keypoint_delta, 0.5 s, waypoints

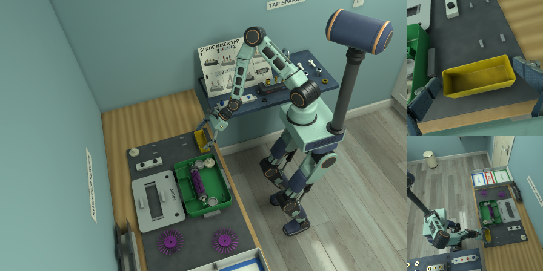R -161 1434 1253, -70 68 -20, -28 -1 96, 138. Base. Camera 1490, -8 74 66, 99 10 0

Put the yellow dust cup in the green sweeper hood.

R500500501497499508503501488 B500500500
